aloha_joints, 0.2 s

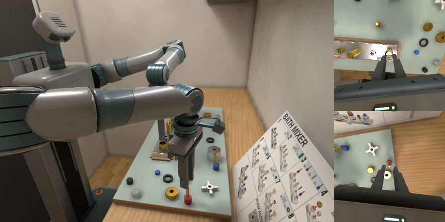R joints 114 39 -115 96 -72 80 -114, 635 -247 114, 0 0 -100, -26 -97 0, 26. L joints 105 15 -95 110 103 -84 108, 495 -16 115, 0 0 -100, 26 -97 0, 23. Torso joints 600. Base. Camera 713 -698 556, -25 87 -42, 97 25 -5
[1.830, 0.270, -1.653, 1.922, 1.800, -1.472, 1.890, 0.18, 1.991, 0.679, -1.999, 1.671, -1.265, 1.391, -1.988, 0.21, 0.600, 0.000, 0.000, 0.000]

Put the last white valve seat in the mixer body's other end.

[1.822, 0.270, -1.659, 1.926, 1.788, -1.466, 1.894, 0.14, 1.991, 0.679, -1.999, 1.671, -1.265, 1.391, -1.988, 0.21, 0.600, 0.000, 0.000, 0.000]
